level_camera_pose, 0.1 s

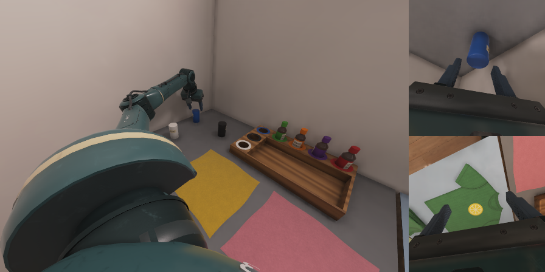R 390 161 -148, 0 100 0, -56 0 83, 110. L -51 331 751, 14 91 38, -95 2 31, 60. Base. Camera 423, 0 58 81, 100 0 0
R598540213500600500444500583110 L487583438514591538405502531060 B500500500

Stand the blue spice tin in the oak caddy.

L487588437514591538405502531055
